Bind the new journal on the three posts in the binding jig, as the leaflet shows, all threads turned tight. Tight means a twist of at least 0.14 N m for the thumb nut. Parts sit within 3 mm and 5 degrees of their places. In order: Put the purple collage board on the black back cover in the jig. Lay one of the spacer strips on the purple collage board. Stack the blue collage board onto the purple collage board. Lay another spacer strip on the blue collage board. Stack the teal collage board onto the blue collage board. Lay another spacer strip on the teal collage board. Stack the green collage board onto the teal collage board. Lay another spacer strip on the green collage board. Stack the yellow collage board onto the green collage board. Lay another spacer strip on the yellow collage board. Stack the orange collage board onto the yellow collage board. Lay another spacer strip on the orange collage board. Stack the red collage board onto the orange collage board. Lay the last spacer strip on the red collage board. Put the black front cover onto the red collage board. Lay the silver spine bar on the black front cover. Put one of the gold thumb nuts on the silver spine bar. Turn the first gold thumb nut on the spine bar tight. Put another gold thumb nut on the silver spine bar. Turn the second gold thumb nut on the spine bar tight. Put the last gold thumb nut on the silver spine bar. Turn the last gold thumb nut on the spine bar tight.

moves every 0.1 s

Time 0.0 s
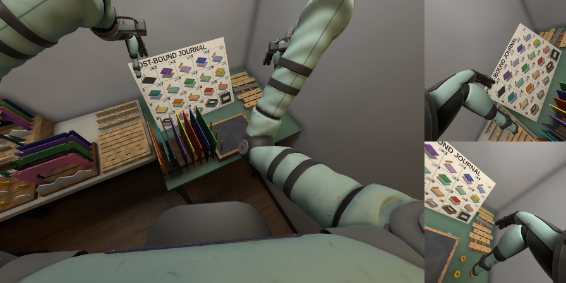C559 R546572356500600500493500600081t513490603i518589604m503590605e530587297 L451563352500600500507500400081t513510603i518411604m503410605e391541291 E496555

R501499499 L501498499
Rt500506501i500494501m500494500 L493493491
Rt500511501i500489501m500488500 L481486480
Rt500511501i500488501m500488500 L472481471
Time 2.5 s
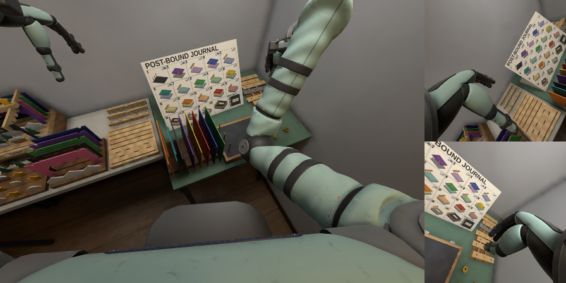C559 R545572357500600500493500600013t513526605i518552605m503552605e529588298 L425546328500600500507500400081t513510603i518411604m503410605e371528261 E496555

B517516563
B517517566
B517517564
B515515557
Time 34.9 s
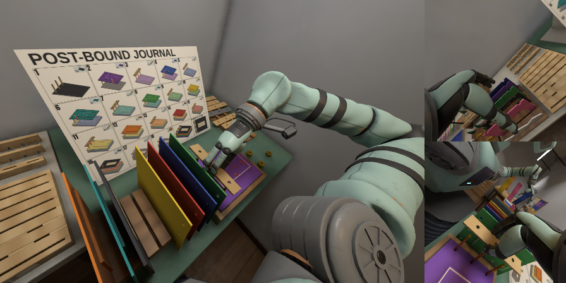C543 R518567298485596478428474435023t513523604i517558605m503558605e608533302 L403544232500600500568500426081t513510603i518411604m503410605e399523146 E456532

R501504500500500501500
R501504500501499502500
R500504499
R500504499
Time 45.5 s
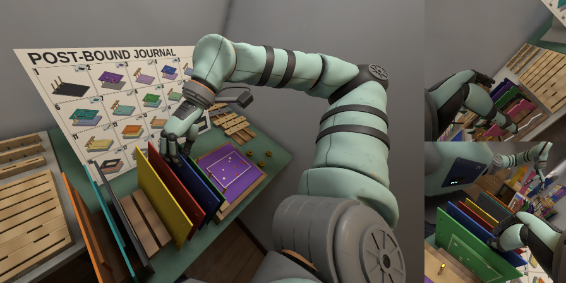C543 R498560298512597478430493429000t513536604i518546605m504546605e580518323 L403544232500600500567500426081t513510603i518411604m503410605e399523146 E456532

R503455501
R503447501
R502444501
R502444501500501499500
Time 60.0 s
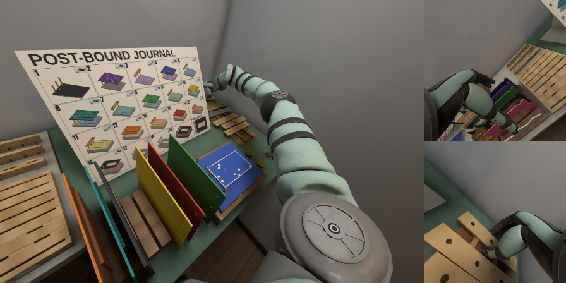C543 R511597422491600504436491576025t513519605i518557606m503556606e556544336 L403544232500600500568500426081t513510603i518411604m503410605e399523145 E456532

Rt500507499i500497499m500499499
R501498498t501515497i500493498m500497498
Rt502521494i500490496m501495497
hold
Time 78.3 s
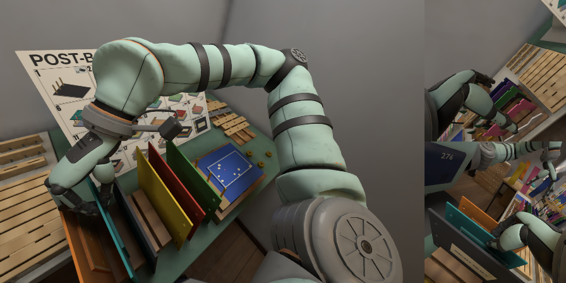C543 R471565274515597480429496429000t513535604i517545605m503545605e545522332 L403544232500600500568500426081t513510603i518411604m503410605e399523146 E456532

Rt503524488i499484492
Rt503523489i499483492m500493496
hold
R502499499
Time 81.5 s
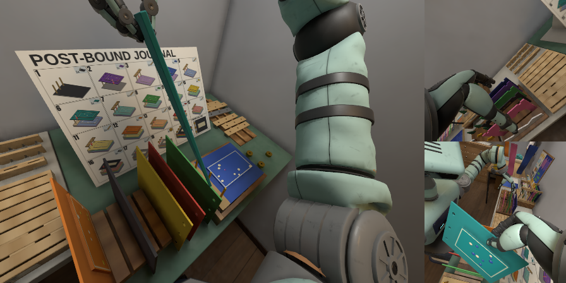C543 R485511299543585468415525454000t513536604i517546606m504545605e550503323 L403544232500600500568500426081t513510603i518411604m503410605e399523146 E456532

R520522531500512485500e513507503
R521525530500512485500e513507503
R521527528500511485500e512508503
R521529527500511485500
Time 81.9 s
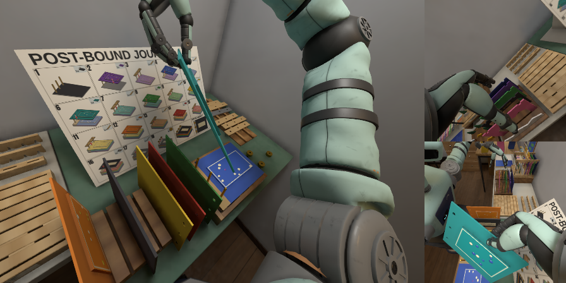C543 R495520312554573458416543468000t513536604i517546606m504545605e557506324 L403544232500600500567500426081t513510603i518411604m503410605e399523146 E456531

R522529525500511485500
R522529523499511485500
R522530522499511485500
R522529520500511486500
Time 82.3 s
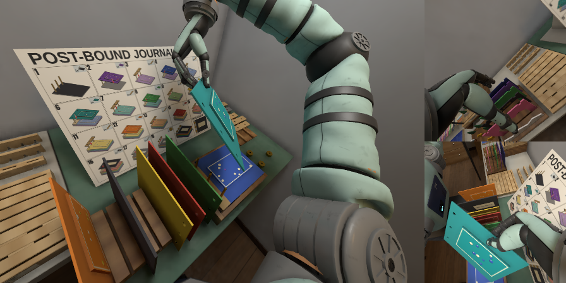C543 R504533322560559446423562481000t513536604i517547606m504545605e562510326 L403544232500600500567500426081t513510603i518411604m503410605e399523146 E456532

R522529518500511486500
R521528516500511486500
R521528515500511485500
R521527513499511485500
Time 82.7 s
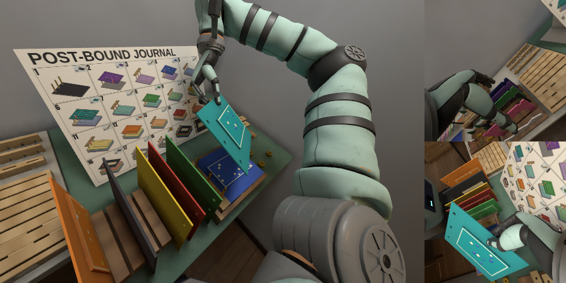C543 R514546330561545435437577493000t513536604i517547606m504545605e567515327 L403544232500600500567500426081t513510603i518411604m503410605e399523146 E456532

R521527511499511486500
R520525509500510486500
R519523507500511486500
R518521505499511486500
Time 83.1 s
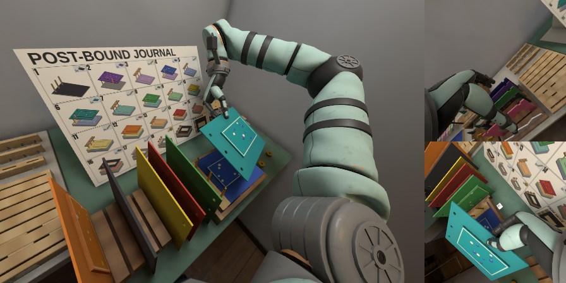C543 R522558334557530424454589501000t513536604i517547606m504545605e570519327 L403544232500600500567500426081t513510603i518411604m503410605e399523145 E456532

R518519503499511486500
R516516502500511486500
R513513500500510487500
R508509499500507490500
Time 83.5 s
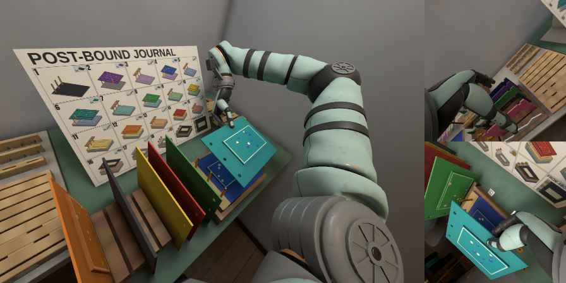C543 R529565335549518415475597506000t514536604i517547606m504545605e572521327 L403544232500600500567500426081t513510603i518411604m503410605e399523145 E456532

R504505499500505493500
R502501499500503496500
hold
hold
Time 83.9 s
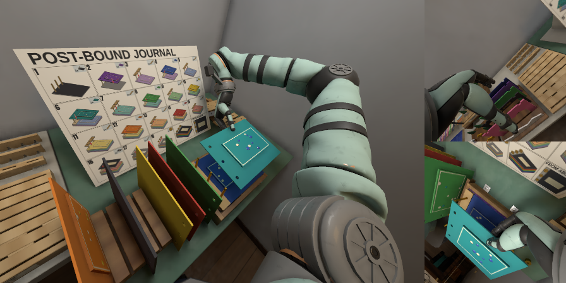C543 R530567335546514412482598506000t514536604i517547606m504545605e572522328 L403544232500600500567500426081t513510603i518411604m503410605e399523146 E456532

hold
hold
R500498498
hold
hold
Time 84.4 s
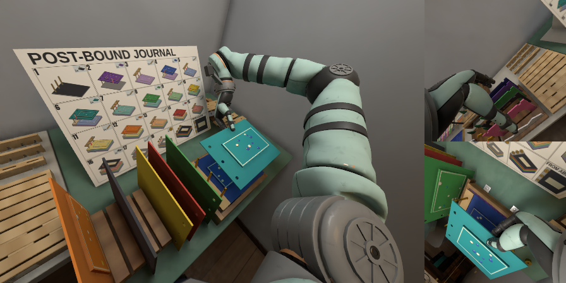C543 R530567334546514412481598506000t514536604i517547606m504545605e572522328 L403544232500600500567500426081t513510603i518411604m503410605e399523146 E456532

hold
R495501494498500500500
R491504490496501500500
R489505489495501500500e490502504
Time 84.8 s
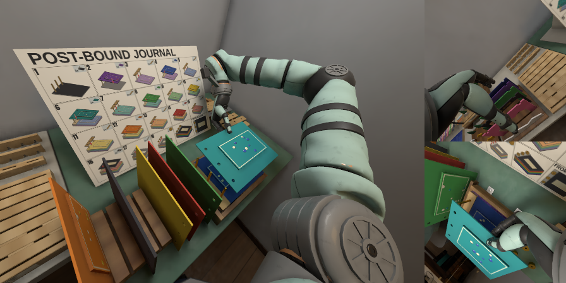C543 R527568332545511411482598503000t514536604i517547606m504545605e571523328 L403544232500600500567500426081t513510603i518411604m503410605e399523146 E456532

R490504489496501500500
R493503491498501500500
R497503494
R499503497
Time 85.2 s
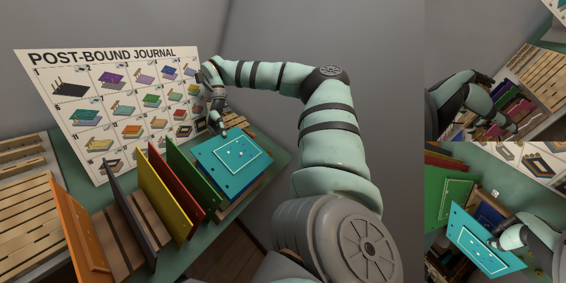C543 R524570329545508411482598500000t514536604i517547606m504545605e569524329 L403544232500600500567500426081t513510603i518411604m503410605e399523146 E456532

R500503499
R501504499
R501505499
R500504499
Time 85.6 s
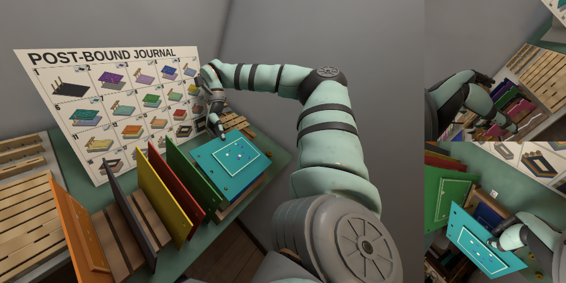C543 R524573329544508411482598500000t514536604i517547606m504545605e569524330 L403544232500600500567500426081t513510603i518411604m503410605e399523146 E456532

R500503499
R501503499
R501504499
R501505499
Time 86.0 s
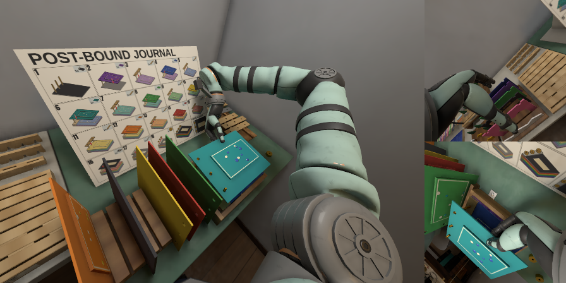C543 R524575329544508411482598500000t514536604i517547606m504545605e568525330 L403544232500600500567500426081t513510603i518411604m503410605e399523146 E456532

R500505499
R500503499
hold
hold
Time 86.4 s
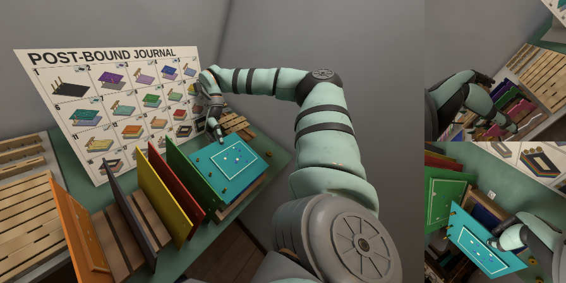C543 R524577329544508411482598500000t514536604i517547606m504545605e568526330 L403544232500600500567500426081t513510603i518411604m503410605e399523146 E456532

hold
R501502499
R501506499
R500508499
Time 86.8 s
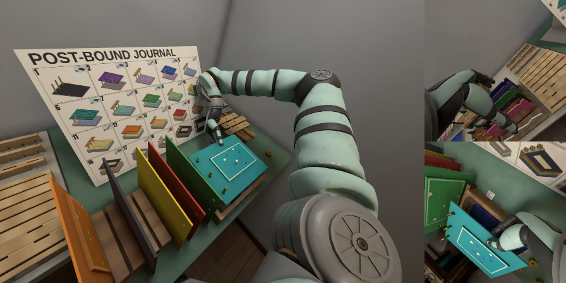C543 R524579329544508411482598500000t514536604i517546606m504545605e568527331 L403544232500600500567500426081t513510603i518411604m503410605e399523146 E456532

R500508499
R501505499
hold
hold
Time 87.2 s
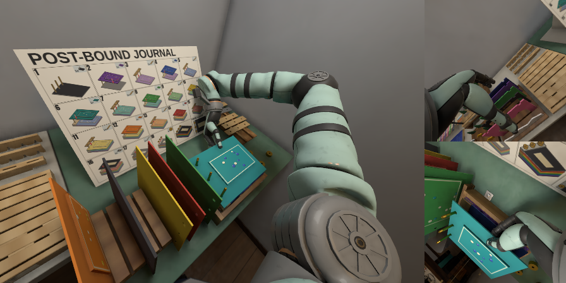C543 R524581329544508411482598500000t514536604i517547606m504545605e567528331 L403544232500600500567500426081t513510603i518411604m503410605e399523146 E456532

R501497501501500502500t503516493i500489496m500495498
R501496504502500504500t501506498i500496499m500498499
R501498508504500505500t500499500i500501500m500501500
R500500511505501506500t499499500m500501500
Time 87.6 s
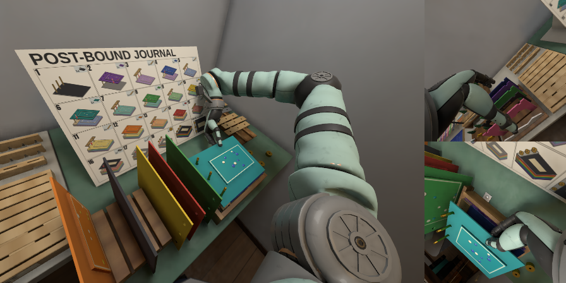C543 R524581332544515411476597504000t515535604i517548606m504547605e569528331 L403544232500600500568500426081t513510603i518411604m503410605e399523146 E456532

R500502513505501507500t499498500i499501500m500502500
R501501513506501508500t499498499i500502499m500502499
R500497513507500510500t499494499i500506499m500505499
R499494511507500510500t499493500i501505499m500505500
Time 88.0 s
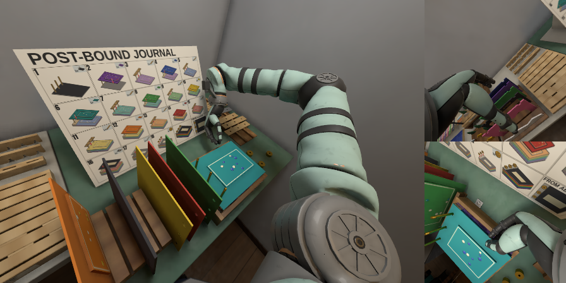C543 R523582338540528413463592513007t514531604i517551605m503550604e571527330 L403544232500600500567500426081t513510603i518411604m503410605e399523145 E456532

R499495506504500506500i501503500
hold
hold
hold
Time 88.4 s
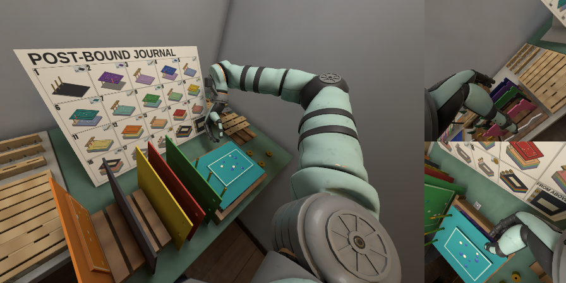C543 R523581339539532413460590515013t513527604i518553605m503553605e572527329 L403544232500600500567500426081t513510603i518411604m503410605e399523146 E456532

R504496503506500503500t499496500i500502500m500503500
R508492507512501506500t499493500i500506500m500506500
R512490512515501508500m500506500
R515490516516501508500
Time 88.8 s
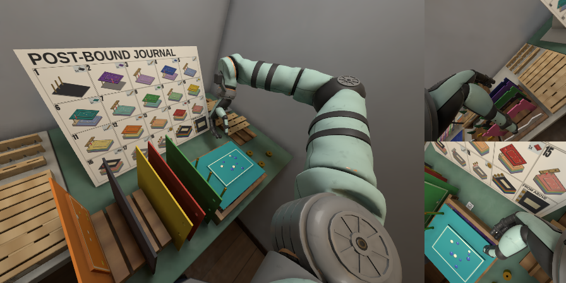C543 R527579344534550420452582531025t512521604i518558605m503558605e579526326 L403544232500600500567500426081t513510603i518411604m503410605e399523146 E456532

R517492519516501508500
R517493520516500509500
R518494521516500509500
R519495521516501508500
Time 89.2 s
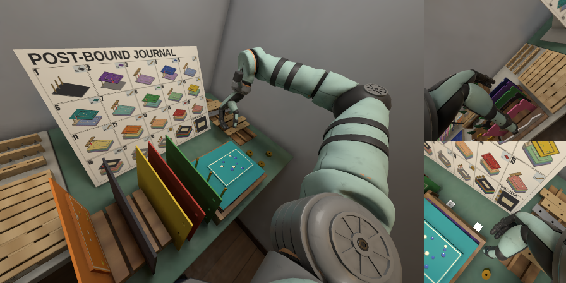C543 R534578354525571435443566550026t512520604i518559605m503559605e588525320 L403544232500600500567500426081t513510603i518411604m503410605e399523146 E456532

R518497521516501508500
R518499521516501509500
R518501520517501509500
R517503519517501508500
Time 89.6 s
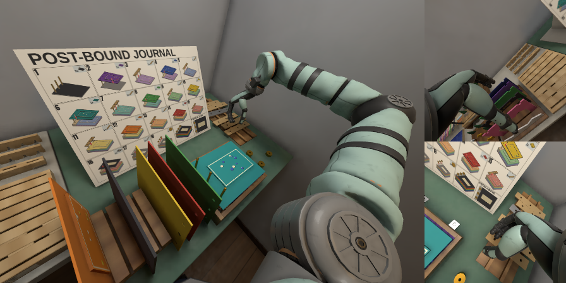C543 R541579364514588455437543564027t512520604i518559605m503559605e597526314 L403544232500600500567500426081t513510603i518411604m503410605e399523146 E456532

R516504518516501508500
R516505518516501509500
R515506516517501509500e515508486
R513508514517501508500
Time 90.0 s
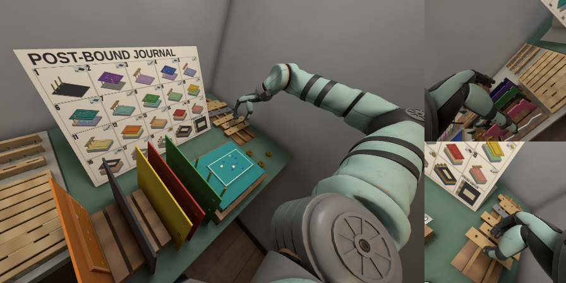C543 R548582373502597478434518573027t512520604i518559605m503559605e604528307 L403544232500600500567500426081t513510603i518411604m503410605e399523146 E456532

R511509512516500508500
R510508509516500508500
R506506506514501507500
R503504502510501506500
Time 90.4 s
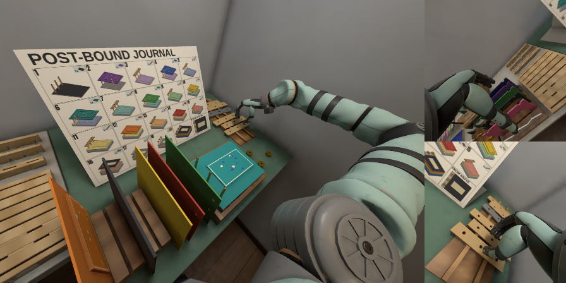C543 R551586378491600499434495575027t512520604i518559605m503559605e609531301 L403544232500600500567500426081t513510603i518411604m503410605e399523146 E456532

hold
R501499499502500501500
hold
hold
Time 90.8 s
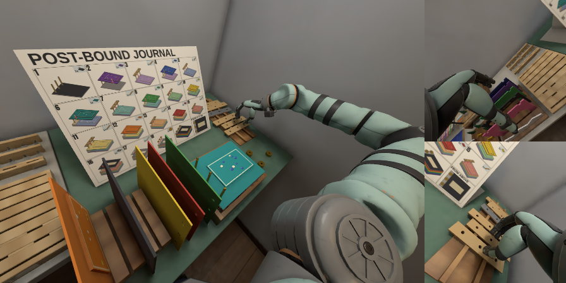C543 R551587378489599502434491575027t512520604i518559605m503559605e610532299 L403544232500600500567500426081t513510603i518411604m503410605e399523146 E456532

R501505497503500503500
R502513496506500506500
R502516496507500507500
R502515496507501506500
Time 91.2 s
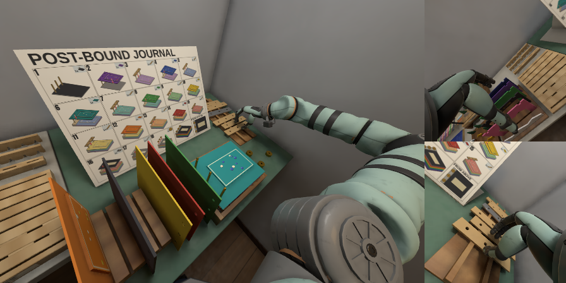C543 R551593377481598510435480574027t512520604i518559605m503559605e612534296 L403544232500600500567500426081t513510603i518411604m503410605e399523146 E456532

R501511497504501504500e501503499
R500507498e498498503
R500504499e497496504
R501502499e498497503
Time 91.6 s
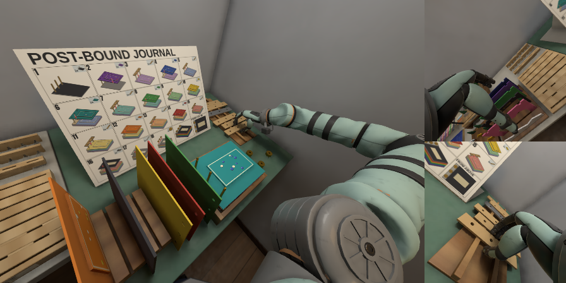C543 R551596377479597513436476573027t512520604i518559605m503559605e612534296 L403544232500600500567500426081t513510603i518411604m503410605e399523146 E456532

R502501498e499497501
R503500496e500497500
R504500495e500497499
R504499495e500496498
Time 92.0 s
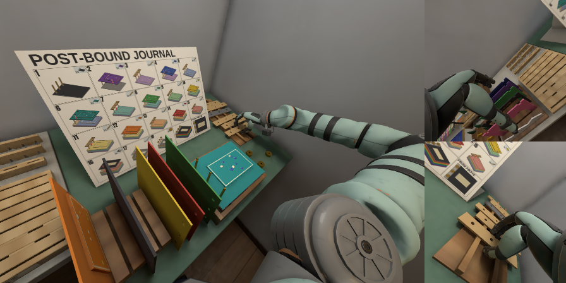C543 R552597376479597513436476573027t512520604i518560605m503560605e612534296 L403544232500600500568500426081t513510603i518411604m503410605e399523146 E456531

R503498497m500498500e499496500
R501495499e498494502
R500491500497499497500i500499500e495488505
R499488500494499494500
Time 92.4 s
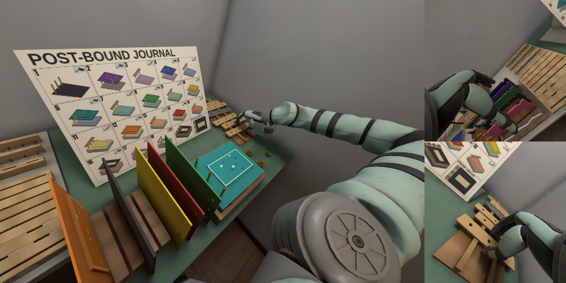C543 R553594375482598510435480574026t512520604i518559605m503558605e612531295 L403544232500600500568500426081t513510603i518411604m503410605e399523146 E456532

R498487501493499493500
R498487501493500493500m500501500
hold
R500496499499500499500
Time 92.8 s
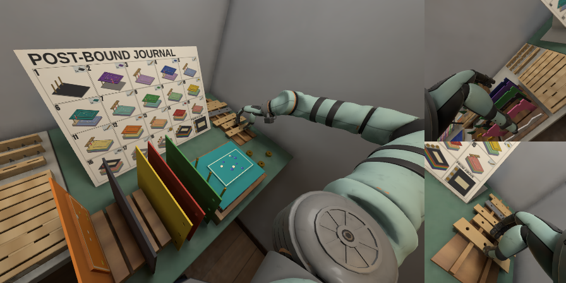C543 R552591376489599502434491575026t512520604i518559605m503559605e609527298 L403544232500600500568500426081t513510603i518411604m503410605e399523146 E456531

hold
hold
R501506499500501500500
R501513499500502500500
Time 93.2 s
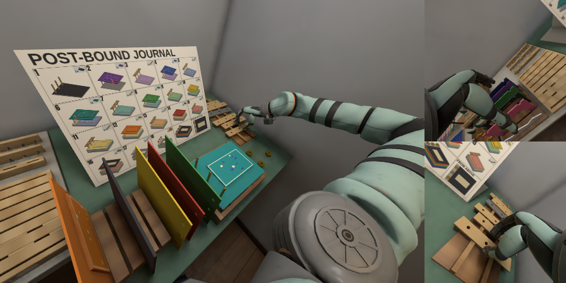C543 R552593376489599502435491575027t512520604i518559605m503559605e609527299 L403544232500600500568500426081t513510603i518411604m503410605e399523146 E456532

R500513499
R500509499
hold
hold
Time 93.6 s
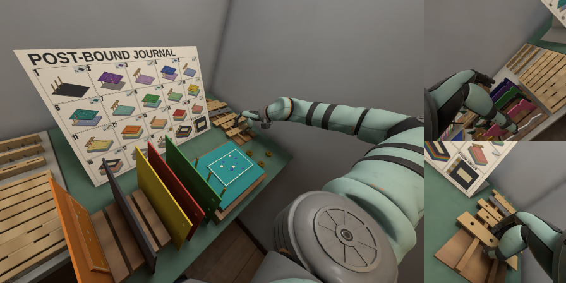C543 R552597376489599502435491576027t512520604i518559605m503559605e608527300 L403544232500600500567500426081t513510603i518411604m503410605e399523146 E456532

Rt501500500
hold
Rt501502500i500497500m500497500
Rt500505500i500495500m500495500
Rt500500501i500499500
Rt500503499i500498499m500500499
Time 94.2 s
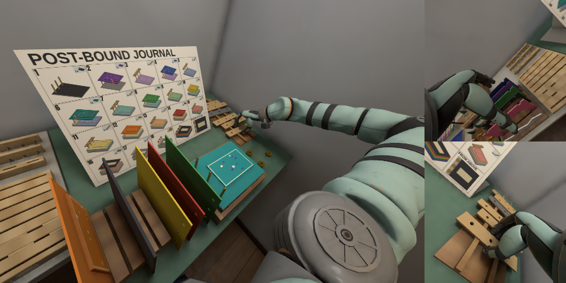C543 R552597376489599502435491576025t513519605i518557606m503557606e608527300 L403544232500600500568500426081t513510603i518411604m503410605e399523146 E456532

R500499499t501512497i500494498m500498499
Rt502519494i499489497m500496498
Rt502519494i499488497m500494498
Rm500493498
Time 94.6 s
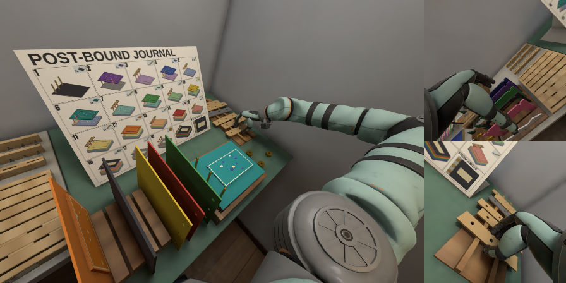C543 R552597376489599502435491576023t513522604i517557605m503558605e608527300 L403544232500600500568500426081t513510603i518411604m503410605e399523146 E456532

Ri500487496
Rt501517495
hold
Rt503517495
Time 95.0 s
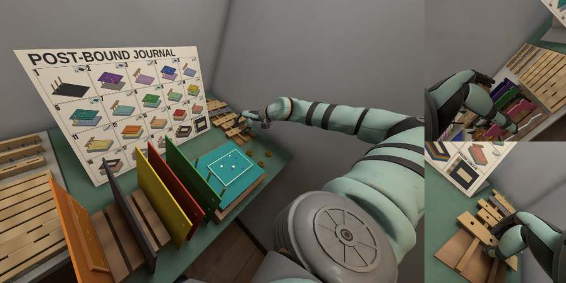C543 R552597376489599502435491576023t513522604i518557605m503557605e608527300 L403544232500600500567500426081t513510603i518411604m503410605e399523146 E456532

Ri499490497
hold
hold
Rt500518495
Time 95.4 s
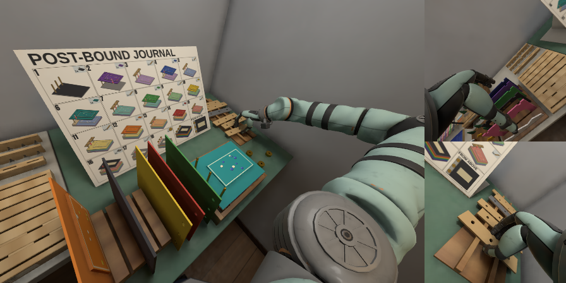C543 R552597376489599502435491576023t515522604i517557605m503557605e608527300 L403544232500600500568500426081t513510603i518411604m503410605e399523146 E456532

hold
hold
hold
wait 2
R500491499500499500500
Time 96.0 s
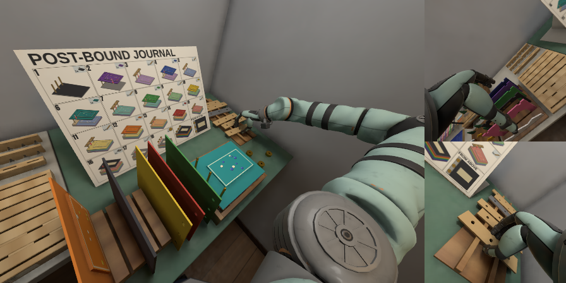C543 R552597376489599502435491576023t514522604i517557605m503557605e608527300 L403544232500600500568500426081t513510603i518411604m503410605e399523146 E456532

R500484498500496500500
R499483494500490500500
R496484489500485501500
R493483484500482502500
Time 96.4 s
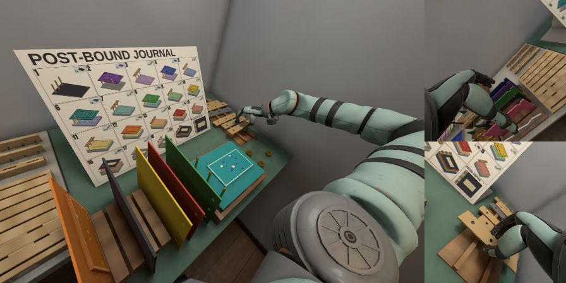C543 R552591373489599500425491566023t514522604i517557605m503557605e609528298 L403544232500600500567500426081t513510603i518411604m503410605e399523146 E456532

R492482480500482502500e505507495
R491482477500482502500e505507495
R489482474500482502500
R487482471500482501500
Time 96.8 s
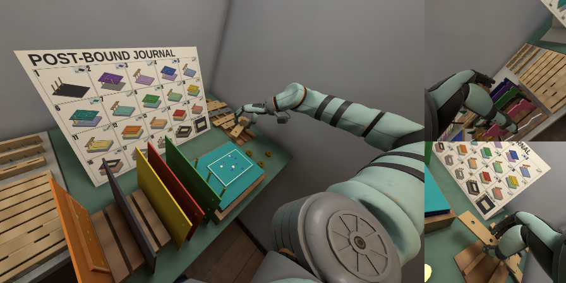C543 R547583364486599498411488543023t514522604i517557605m503557605e612530295 L403544232500600500568500426081t513510603i518411604m503410605e399523146 E456531

R487483469499482501500
R486484468499482502500
R484484467499482502500e501503499
R484484465499481501500e501504499
